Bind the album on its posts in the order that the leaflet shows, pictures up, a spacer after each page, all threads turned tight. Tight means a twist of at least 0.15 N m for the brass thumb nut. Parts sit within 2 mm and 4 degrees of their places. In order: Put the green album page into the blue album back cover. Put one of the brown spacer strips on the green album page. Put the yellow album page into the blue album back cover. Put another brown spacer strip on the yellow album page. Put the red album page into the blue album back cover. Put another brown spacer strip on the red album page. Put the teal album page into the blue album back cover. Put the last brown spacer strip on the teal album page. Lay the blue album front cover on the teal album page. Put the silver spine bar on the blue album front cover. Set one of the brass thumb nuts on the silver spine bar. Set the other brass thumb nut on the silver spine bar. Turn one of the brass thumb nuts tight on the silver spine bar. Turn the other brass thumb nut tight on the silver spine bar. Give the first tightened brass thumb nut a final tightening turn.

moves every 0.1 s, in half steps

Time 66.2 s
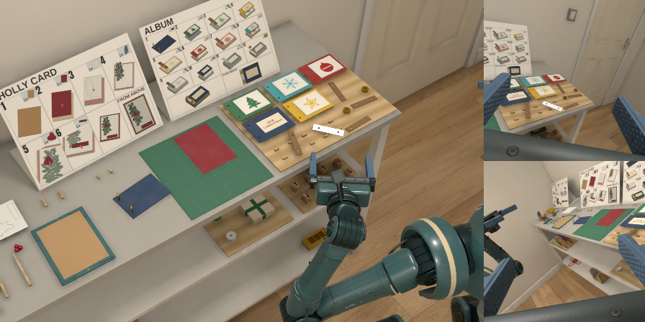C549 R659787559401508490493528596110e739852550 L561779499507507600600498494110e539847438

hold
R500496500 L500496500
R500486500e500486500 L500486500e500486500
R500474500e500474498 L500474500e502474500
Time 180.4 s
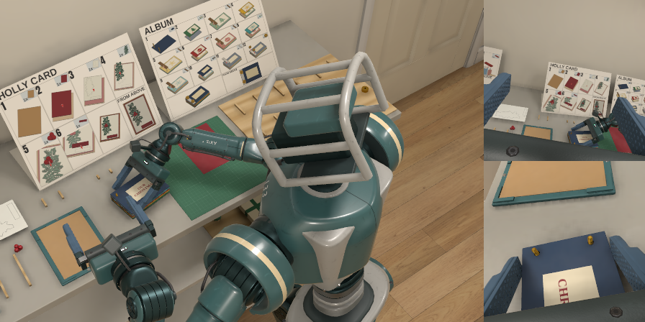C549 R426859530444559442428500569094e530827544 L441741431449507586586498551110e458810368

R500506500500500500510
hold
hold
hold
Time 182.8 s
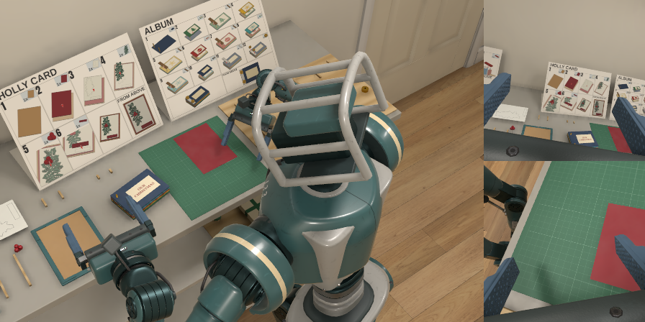C549 R504852567467573440411497546104e589825567 L440741431449507586586498551110e458810368

R595502546505488495500
R595502546505488495500
R595500546505490495500
R595500544505490495500e560448508
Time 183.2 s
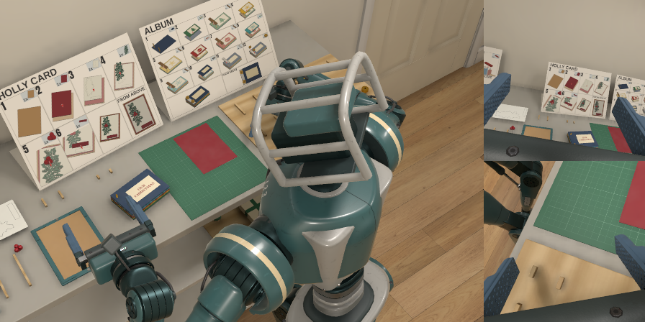C549 R527853579474577441408498538104e602817568 L440741431449507586586498551110e458810368

R597502544506490497500e558444509
R597502546506490497500
R595502546505490495500
R595500546507488495500
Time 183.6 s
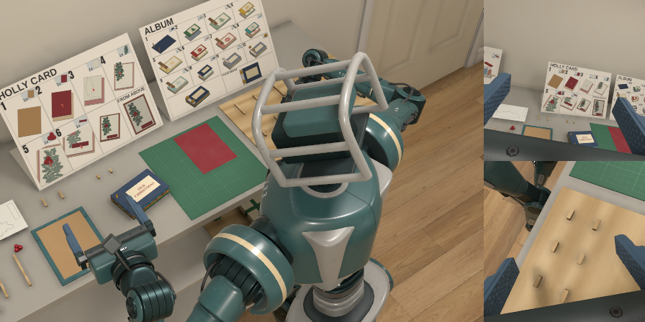C549 R546853587479579443405498532104e614806569 L441741431449507586586498551110e458810368

R595502544507488495500e534444502
R590500543505490495500e529438504
R582500540505492495500e523446503
R562500530504492497500
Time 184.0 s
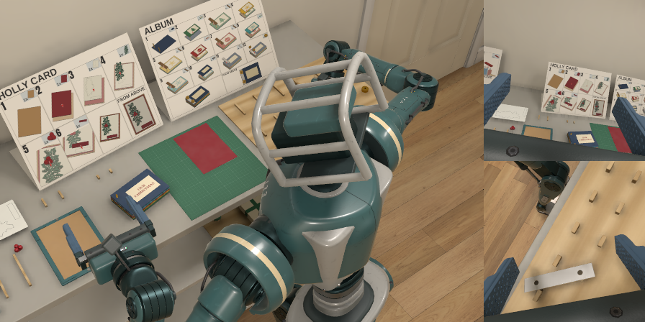C549 R567853597486582445403500524104e620794570 L441741431449507586586498551110e458810368

R541500519504494497500
R521500509
hold
hold
hold
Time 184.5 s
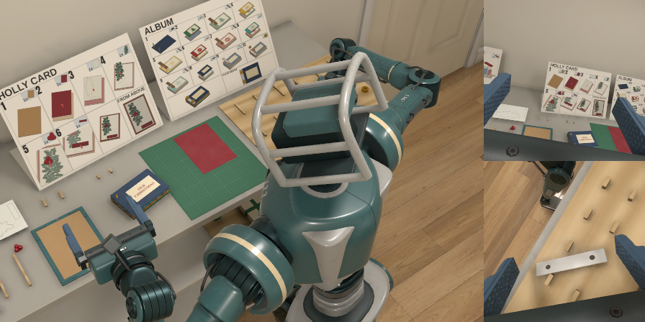C549 R570853599488583446403500522104e621791570 L440741431449507586586498551110e458810368

R500516500501498504500
R500530502501498510500
R500536500501498510500
R500534500501498508500
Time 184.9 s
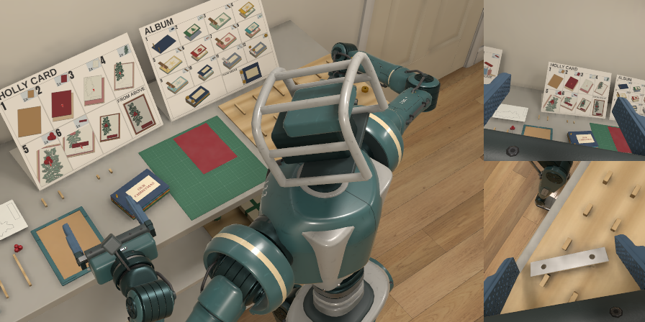C549 R570858599484583446402495521104e621795569 L441741431449507586586498551110e458810368

R500528500
R500522500
R500512500
R500506500
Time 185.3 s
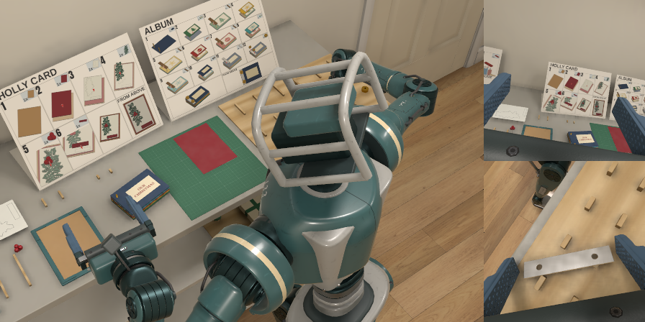C549 R570863599483582446402493521104e620798568 L440741431449507586586498551110e458810368

hold
R500500500500500500480
hold
hold
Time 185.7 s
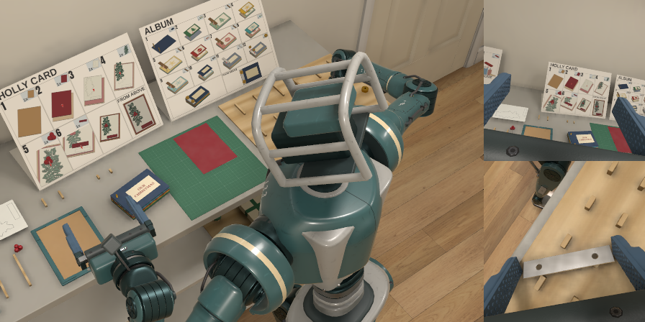C549 R570863599483582446402493521097e620798568 L440741431449507586586498551110e458810368

hold
hold
hold
R500490500
R498474500
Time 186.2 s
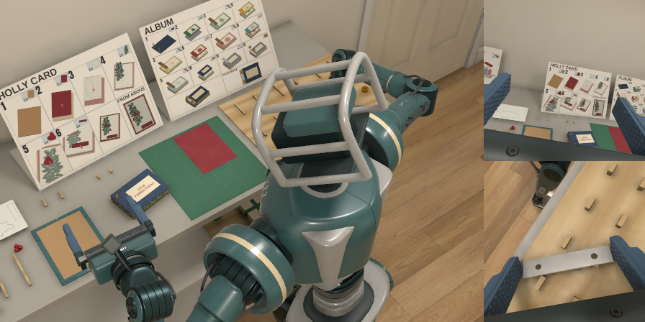C549 R570863599483582446402493521094e620797569 L440741431449507586586498551110e458810368

R481466492498502500500
R453466478496506503500
R429474465494508503500
R414486459494510503500
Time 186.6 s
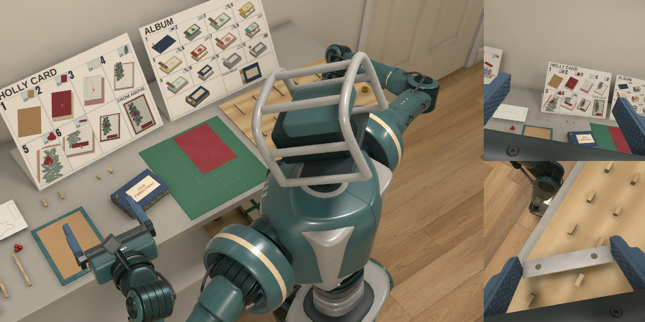C549 R562856595480581445403493524094e620796569 L441741431449507586586498551110e458810368

R407496456492510503500
R405500454492510503500
R405500456492510503500
R405498456494512503500
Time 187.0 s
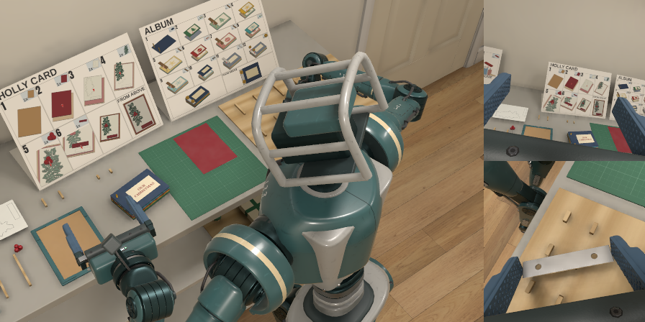C549 R542855585476578442405493531094e613805570 L440741431449507586586498551110e458810368

R405498456494512503500
R405498454492510503500
R405498456492510503500
R405500456494510503500
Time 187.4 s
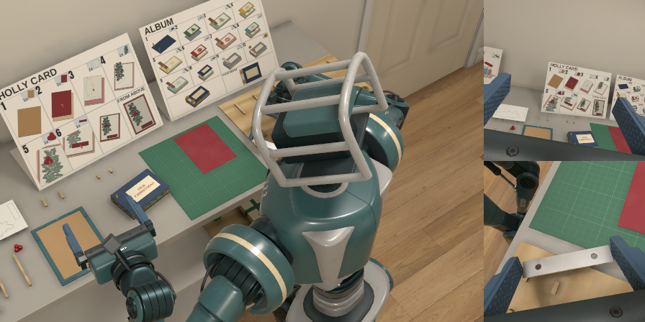C549 R524855577471575441408494538094e603815570 L441741431449507586586498551110e458810368

R405498456494510503500
R407498456494512503500e438540490
R407498456492512503500
R405500456492510503500
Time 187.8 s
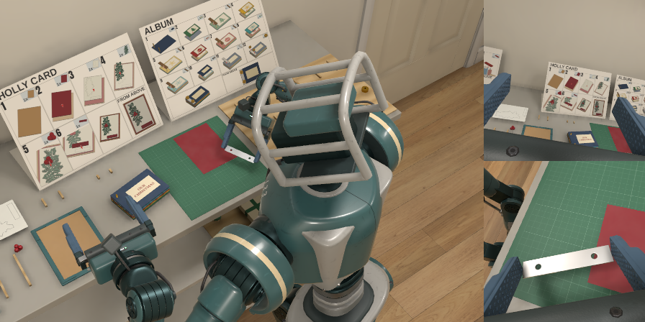C549 R501854566464571440412495546094e589823569 L441741431449507586586498551110e458810368

R406500458494510503500
R407498456494510503500
R407498456494510503500
R406498458494512503500
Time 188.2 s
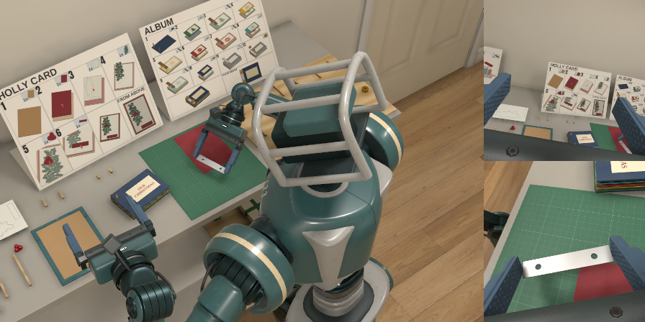C549 R480854556459568439415496553094e574827566 L441741431449507586586498551110e458810368

R406498458494512503500
R408498458494510503500
R408498458494510503500e426510471
R406498458494512503500
